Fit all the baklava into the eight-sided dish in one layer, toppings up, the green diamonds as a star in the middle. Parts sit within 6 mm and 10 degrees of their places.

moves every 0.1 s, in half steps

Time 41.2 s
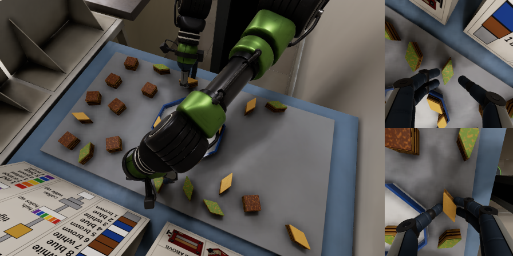C564 R495634364500600500526500597021t500481645i512517647m488519646e486590465 L475629281500600500400500491034t500526646i512475646m488475646e547560350

R502446489500498500500
R501452453500496500500
R500462414500492500500
R500480394500492500500
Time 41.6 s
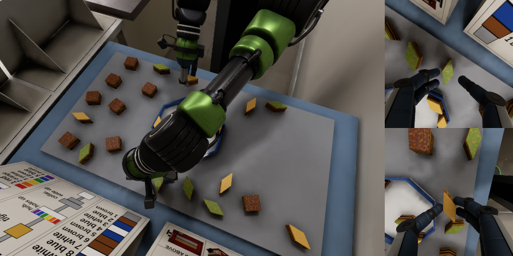C564 R495627358500600500524500597021t500481645i512517647m488519646e487591458 L475629281500600500400500491034t500526646i512475646m488475646e547560349

R499492400500492500500
R501498433500494500500
R500500467498496500500
hold
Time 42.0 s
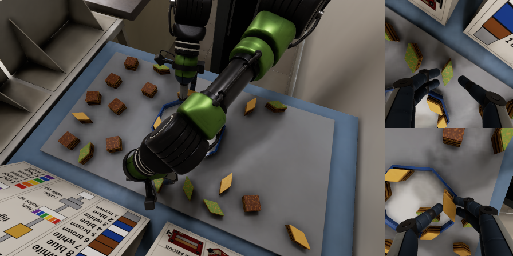C564 R495626344500600501520499598020t500481645i512517647m488519646e489592445 L476630281500600500400500491034t500526646i512475646m488475646e547560350

R500498502
hold
hold
hold
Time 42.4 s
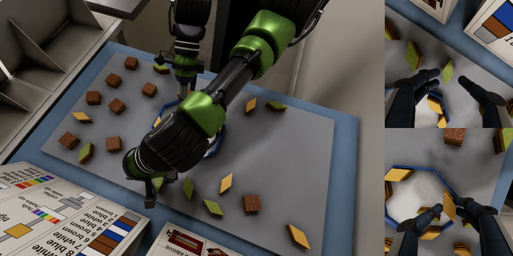C564 R495626344500600500520500598020t500481645i512517647m488519646e489592445 L476629281500600500400500491034t500526646i512475646m488475646e547560350

hold
hold
R502498502
hold
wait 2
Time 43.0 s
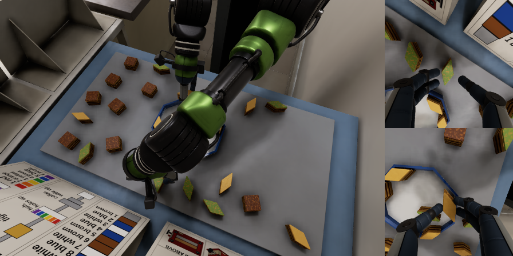C564 R495626344500600500520500598020t500481645i512517647m488519646e489592445 L476629281500600500400500491034t500526646i512475646m488475646e547560350

R502502502 L501516504
R504508501500502500500 L501534504
R504516501 L501540506
R502522502 L503534504
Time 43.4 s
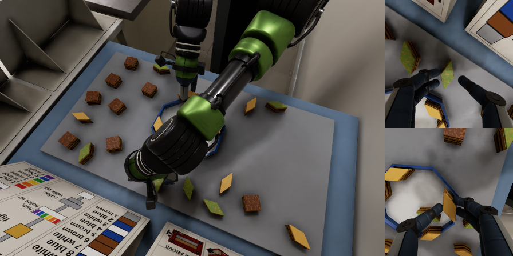C564 R495627344500600500521500598020t500481645i512517647m488519646e489592445 L475634281500600500400500491034t500526646i512475646m488475646e546559349

R500528502 L503520504
R500530502
R500530502
R500528502
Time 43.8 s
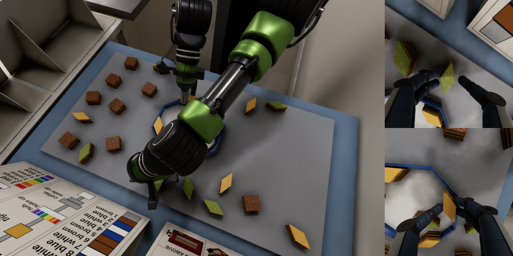C564 R495632344500600500521500598020t500481645i512517647m488519646e489592446 L476637281500600500400500491034t500526646i512475646m488475646e546558348

R500518502
hold
hold
R502500502t500501500i500497499m500497500
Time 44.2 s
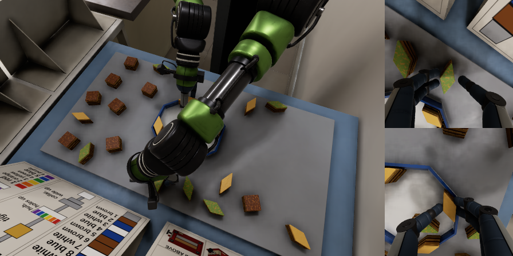C564 R495634344500600500521500598020t500481645i512517647m488519646e489592446 L476637281500600500400500491034t500526646i512475646m488475646e546558348

hold
hold
Ri500499500m500499500 Lt500495500i500505500m500505500
Rt500501500i500501501m500501500
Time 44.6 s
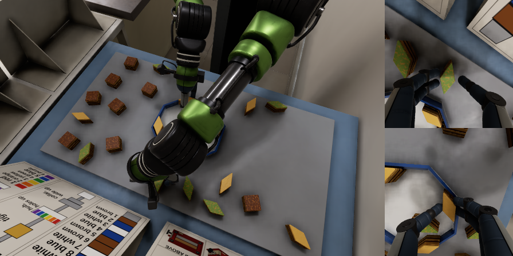C564 R495634344500600500521500598020t500480646i512516646m488518647e489592446 L476637281500600500400500491033t500526646i512476646m488476646e546558348

Rt500499500i500502501m500502500 Lt500495500
Rt500497500i500504500m500504500 Lt500494500i500505500m500505500
Rt500496500i500505500m500505500 Lt500495500i500505500m500505500
Rt500493500i500511500m500507500 Lt500497500i500505500
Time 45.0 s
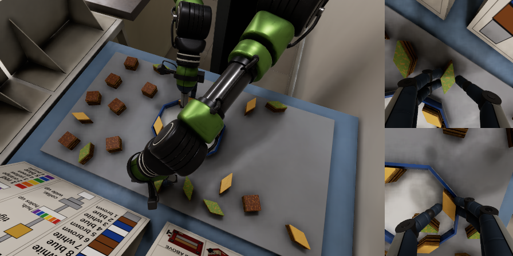C564 R496634344500600500521500598025t500478646i512519647m488521647e489592446 L476637281500600500400500491022t500520646i512481647m488481647e546558348

Ri500511500 Lt500497498i500501499m500501499
Ri500510500m500505500 Li500501499m500501499
Ri500507500m500502500
Ri500501500
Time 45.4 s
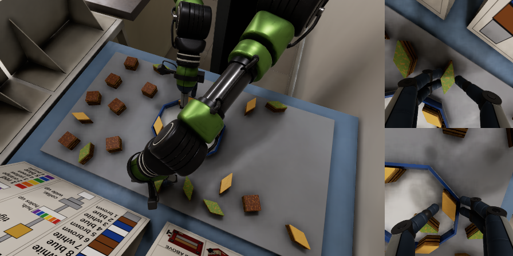C564 R496635344500600500521500598039t500472646i512530647m488527647e489592446 L476637281500600500400500491021t500519645i512481647m488481646e546558348

R500488502i500497500 L502488502t500498500i500502499
R500468502 L502472502
R485454499500504500500 L503458504
R460454496500510500500 L504446507
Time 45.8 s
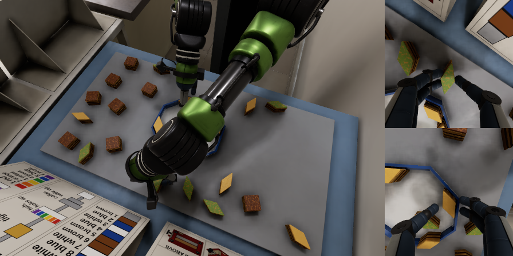C564 R495631344500600500521500598038t500472646i512527647m488527647e489592446 L475633281499600500400499491021t500519645i512481646m488481646e546559349

R424462488500520500500 L507448517500506498500
R393472482500528500500 L512454530500516498500
R371482478500532502500 L519468547500528498500
R361490478500534502500 L525478564500538500500
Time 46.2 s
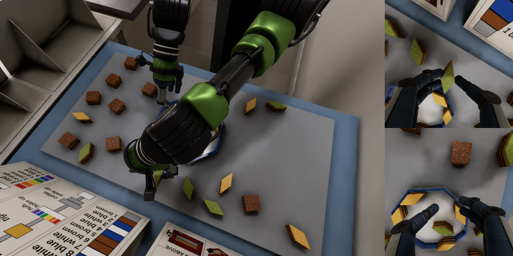C564 R479626341501600500535500594038t500472646i512527647m488527647e489592442 L477626285500600499400500498021t500519645i512481646m488481646e549564353

R359494477500534502500 L529486576502544500500
R357498477500532502500 L532492581502546500500
R357498477500530502500 L535496583502548500500
R357498477498528502500 L535500583502548500500
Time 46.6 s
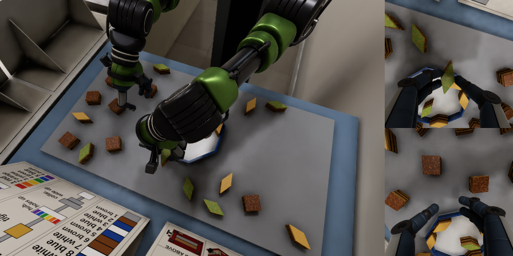C564 R456625337501600500551499586038t500472646i512527647m488527647e485591433 L482624298500600499403500524021t500519645i512481646m488481646e554572361

R357498477498528502500 L532502581502548500500
R357498477498526502500 L530504578502548500500
R359500477500524502500 L526506570502546500500
R365506478500522502500 L523508557502540500500
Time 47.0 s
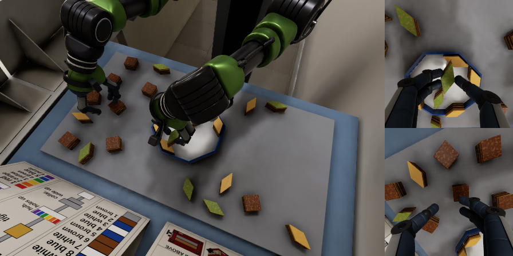C564 R432625333501600500564500577038t500472646i512527647m488527647e478588423 L487625311500600500413500550021t500519645i512481646m488481646e559578367

R382514480500518502500 L516506538500530500500
R407520486498514502500 L510504520
R437520490498508502500
R467512496
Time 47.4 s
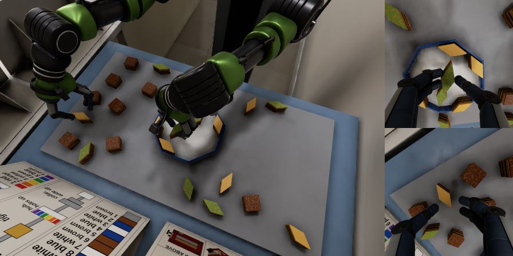C564 R414628330500600500571500571038t500472646i512527647m488527647e470585416 L489626315500600500420500560021t500519645i512481646m488481646e560579370

hold
hold
hold
hold
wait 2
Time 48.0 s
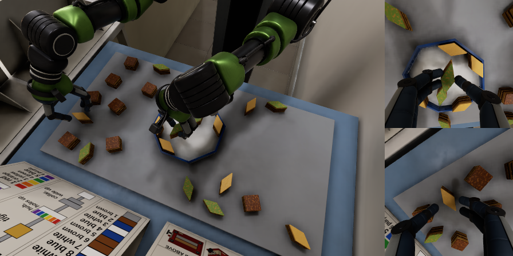C564 R412629330500600500571500571038t500472646i512527647m488527647e470584416 L489626315500600500420500561021t500519645i512481646m488481646e560579370

R504518499500502500500 L502504502500498500500
R504534499 L505510503500496500500
R504542499 L505518503
R502534500 L505524503
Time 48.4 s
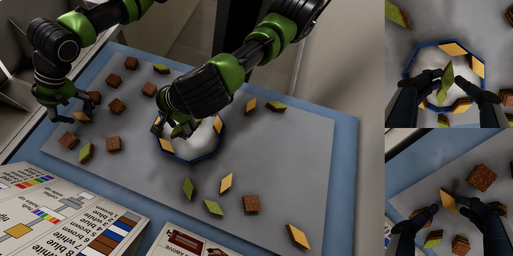C564 R412634329500600500571500570038t500472646i512527647m488527647e470584416 L489627315500600500419500559021t500519645i512481646m488481646e560580370

R502520502 L502528502
L502530502
L502532502
L502530502
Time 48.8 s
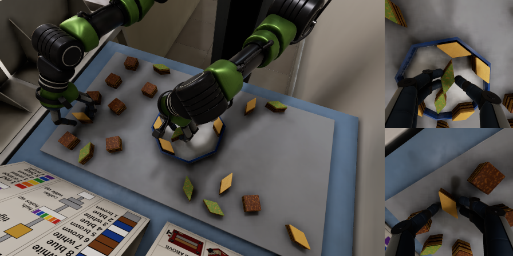C564 R412636329500600500572500570038t500472646i512527647m488527647e470584416 L489632315500600500419500559021t500519645i512481646m488481646e560580370

L502520502m500503499
hold
hold
hold
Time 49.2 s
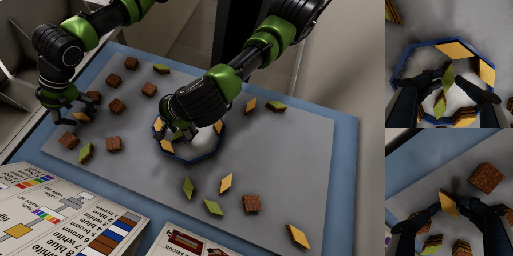C564 R413636329500600500572500570038t500472646i512527647m488527647e470584416 L489635315500600500419500559020t500519645i512481646m488481646e561580370

hold
Rt500506500i500495500m500495500 Lt500499500i500501500m500501500
Lt500501500i500500501m500499500
Rt500506500i500495500m500495500 Lt500502500i500498500m500498500
Rt500506500i500495500m500495500 Lt500503500i500497500m500497500
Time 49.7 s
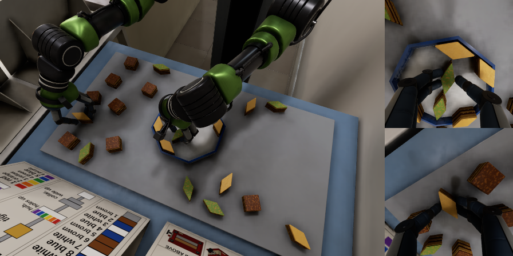C564 R413636329500600500572500570027t500478646i512522647m488522647e470584416 L489635315500600500419500559023t500520645i512480647m488480646e561580370

Rt500506500i500495500m500495500 Lt500504500i500496500m500496500
Rt500503500i500495500m500494500 Lt500507500i500494500m500494500
Rt500503499i500499499m500498499
Rt500504498i500498499m500497499
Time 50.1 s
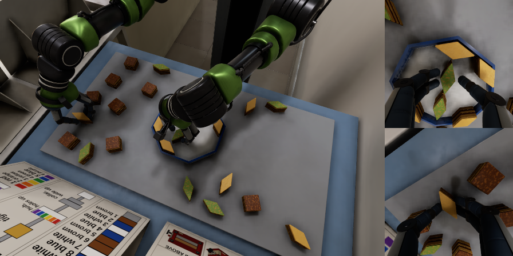C564 R413636329500600500571500570024t500480646i512520647m488521647e470584416 L489635315500600500419500559035t500527646i512475646m488475646e561580370

Rm500498499 Li500498500m500498500
hold
R502490502 L502486502
R502474502 L502464502
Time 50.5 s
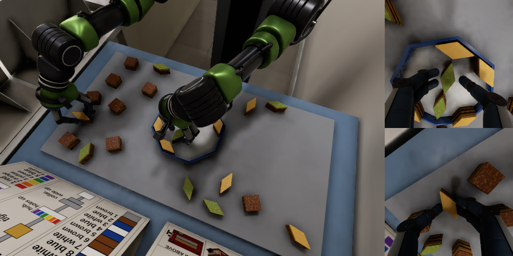C564 R412636329500600500572500570023t500481645i512520647m488521647e470584416 L489635315500600500419500559037t500528645i512474646m488474646e561580370

R504456499 L514450508500498500500
R506444499 L536450515500494500500
R521446494500498500500 L563462528500490500500
R544454487500496500500 L589472540500486500500
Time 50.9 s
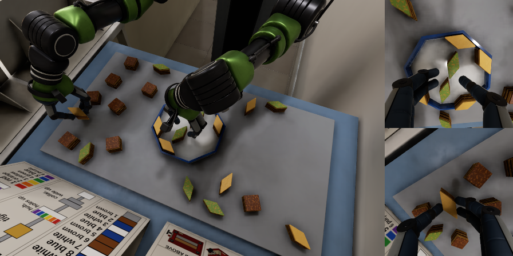C564 R414628328500600500571500570022t500481645i512520647m488521647e470584415 L495627318500600500417500556037t500528645i512474646m488473646e564582373

R573466476500490500500 L607482548500484500500
R599478466500486500500 L616490551500482500500
R617486461500482500500 L616496553502480498500
R626492457500482500500 L616500551502478498500
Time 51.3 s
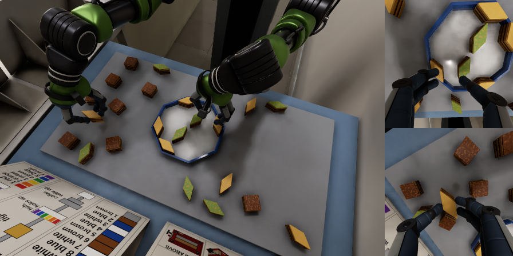C564 R430624323500600500565501576022t500481645i512520647m488521647e474585415 L514625326500600500412500547037t500528645i512474646m488473646e577589385

R628496457500480500500 L614500553502478498500
R628500457500480500500 L614500553500476500500
R628500457500480498500 L612502551500476500500
R628498457500480498500 L608508550500474500500
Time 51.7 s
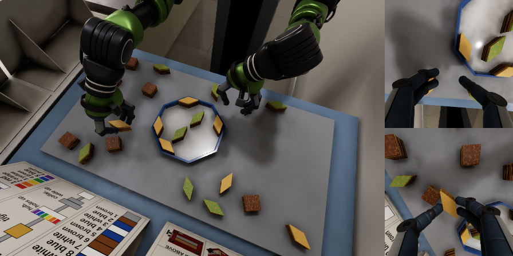C564 R449624316499600500557501582022t500481645i512520647m488521647e480585413 L531625334499600500407499536037t500528645i512474646m488473646e588592400

R628498457500480498500 L594514543500476498500
R628498457500480500500 L576522536500480498500
R628498455500482500500 L552520525502486498500
R628498455500482500500 L527514513
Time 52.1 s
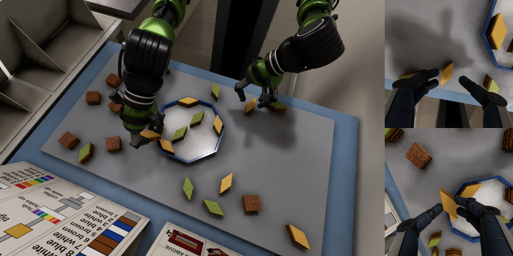C564 R473624307499600500547500588022t500482645i512520647m488521647e486583409 L545629340500600500403500524037t500528645i512474646m488473646e594591413

R624500457500482498500 L511506506500496498500
R618502458500484498500
R605506465500488498500
R584506473500490498500t500501500m500497499 L499498504500500500500
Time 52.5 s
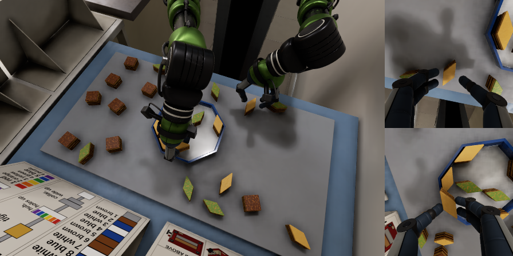C564 R492625300500600500539500592022t500482645i512520647m488521647e492580403 L546629340500600500403500522037t500528645i512474646m488473646e595591415

R558506483
R531504492 L498498502
hold
hold
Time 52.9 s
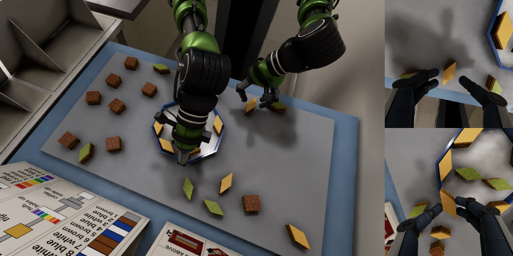C564 R498626298500600500537500593022t500481646i512520647m488520647e494579400 L546629340500600500403500523037t500528645i512474646m488473646e595591415

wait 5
R498498502
R496498503
hold
hold
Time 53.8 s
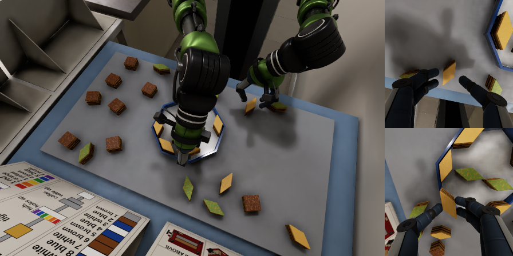C564 R497626298500600500537500593022t500481646i512520647m488520647e494579400 L546629340500600500403500523037t500528645i512474646m488473646e595591415

hold
R499502504498506500500 L499520504t500501500i500499500m500499500
R499508504498510500500 L497538507
R499516504 L497544507
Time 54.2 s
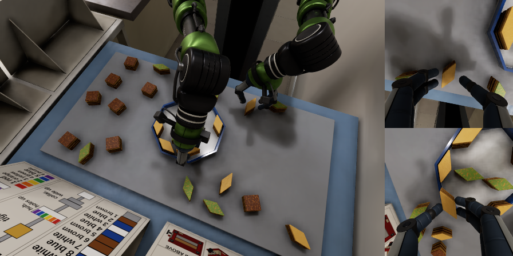C564 R497627299500600500540500592022t500481646i512520647m488520647e494579401 L546633341500600500403500523038t500528646i512473646m488473646e595591415

R500524502 L499534504
R498528502 L500520502
R500530502
R498530502
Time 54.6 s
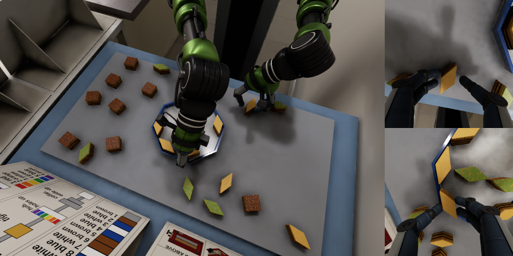C564 R497631299500600500541500591022t500481646i512520647m488520647e494579401 L546636341500600500403500523039t500529646i512473646m488473646e595591416

R500526502
R499518504
hold
hold
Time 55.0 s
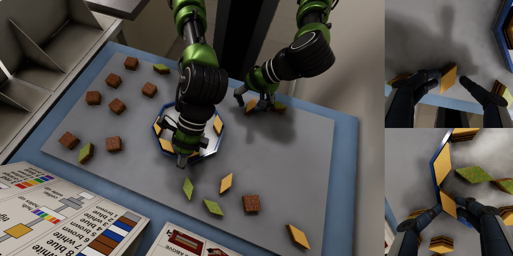C564 R497634299500600499541500591022t500481646i512520647m488520647e494579401 L546636341500600500403500523039t500529646i512473646m488473646e595591416

R500500502
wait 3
Lt500496500i500504500m500504500
Rt500501500i500499500m500499500 Lt500495500i500505500
Rt500499500i500501500m500501500 Lt500495500m500504500
Rt500497500i500502500m500502500 Lt500495500i500505500m500504500
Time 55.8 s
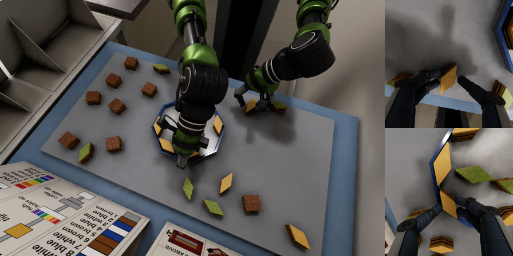C564 R497634299500600499541501591023t500481646i512520647m488521647e494579401 L546636341500600500403500523031t500524645i512477646m488476646e595591416

Rt500496500i500504500m500504500 Lt500495500i500505500m500504500
Rt500495500i500505500m500505500 Lt500495500i500505500m500504500
Rt500490500i500506500m500506500 Lt500495500i500505500m500504500
Rt500493500m500504500 Lt500500499i500505500m500499500
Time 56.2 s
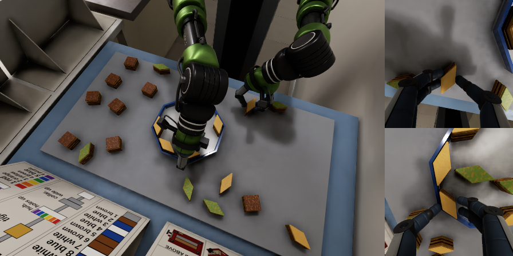C564 R497635299500600500541500591033t500475645i512525647m488526647e494579401 L546636341500600500403500523022t500520646i512482647m488479647e595591416

Rt500496500 Lt500501500i500505500m500499500
Lt500498500i500501500m500501500
R498494502 Lt500495499i500500499m500503499
R498478502 L498484502
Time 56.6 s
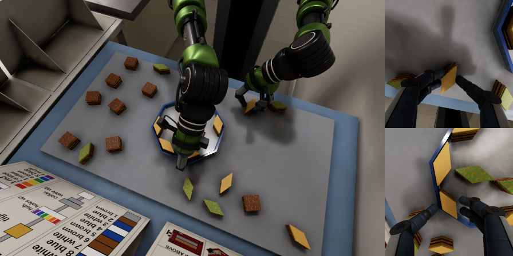C564 R497635299500600500541500591040t500471645i512527647m488528647e494579401 L546636341500600500403500523021t500520646i512483647m488479647e595591416

R497460507 L498466502i500501499
R493452526 L496450503i500502499
R484456552 L494446503
R472468585502502500500 L494454503
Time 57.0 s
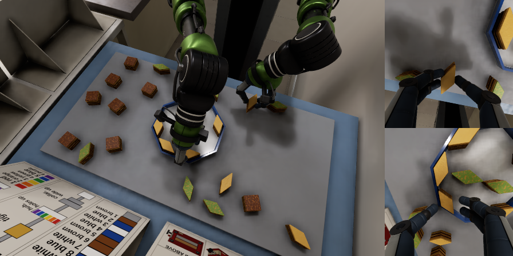C564 R496628302500600499541500591040t500471645i512527647m488528647e494581404 L545630341500600500403500523020t500518645i512483646m488479646e595591415

R464478607 L496466503
R461488622502504500500
R460494626500504502500 L496490501
R458496627500506502500 L478492500500502500500
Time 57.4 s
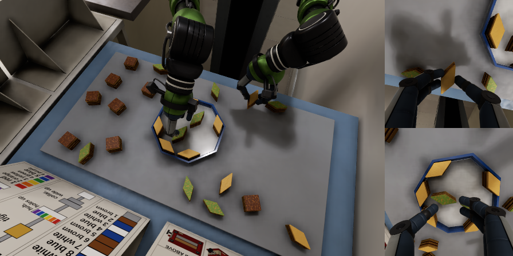C564 R490625320500600499543500590040t500471645i512527647m488528647e491588421 L545626341500600500403500523020t500518645i512483646m488479646e595591414

R458498627500506502500 L453490499500506500500
R458500627502508500500 L424490497500512500500
R458500627502508500500 L404492497500516500500
R458500627502510500500 L391494495500516500500
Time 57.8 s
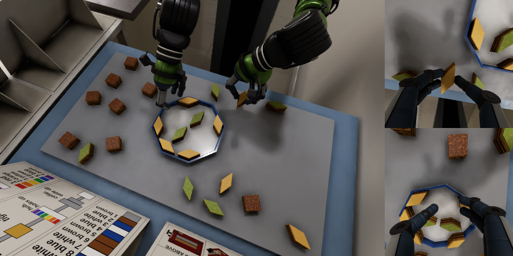C564 R483625341500600499546501589040t500471645i512527647m488528647e489591441 L534625340501600500404501528020t500518645i512483646m488479646e592592407

R460500626502510500500 L387496496500516502500
R460500626500512500500 L387498496500514502500
R460500626500514500500 L387498496500512502500
R461504622500516502500 L387498496498510502500
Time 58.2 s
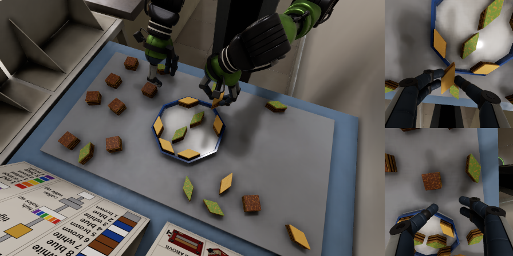C564 R476625362500600499552500585040t500471645i512527647m488528647e490591461 L515624339501600500407501536020t500518645i512483646m488479646e584591397

R465510613502516502500 L387498496498508502500
R471518593502514502500 L387498496500508502500
R479522571502512500500 L387498496
R488518543500508500500 L391500495500504500500
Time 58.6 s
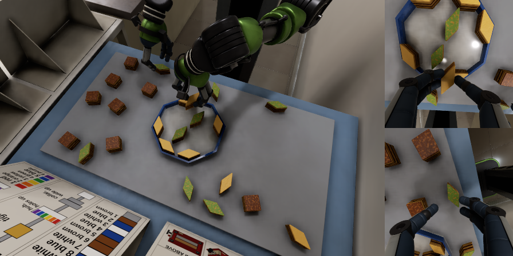C564 R470628379500600500559500581040t500471645i512527647m488528647e493587477 L496624338501600500408500540020t500518645i512483646m488479646e573589388

L399502495
L418506498498502502500
R501500504 L439508500
L464506501
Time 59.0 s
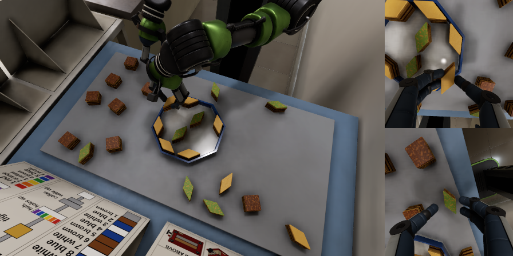C564 R469629381500600500561500580040t500471645i512527647m488528647e494586480 L481626337501600500409501541020t500518645i512483646m488479646e563585383

hold
hold
hold
L502498500
hold
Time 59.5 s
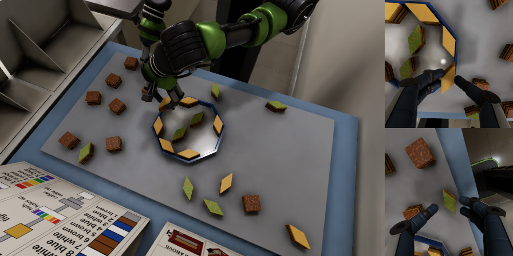C564 R469629381500600500561500580040t500471645i512527647m488528647e494586480 L479626337500600500409500541020t500518645i512483646m488479646e562584382

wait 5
R504500501
hold
hold
hold
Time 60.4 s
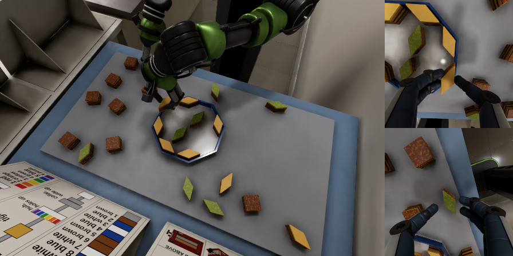C564 R470629381500600500561500580040t500471645i512527647m488528647e494586480 L479626337500600500409500541020t500518645i512483646m488479646e562584382

R502518500 L503502504
R504538497 L505508503
R504544499 L505516503
R504536499 L505524503
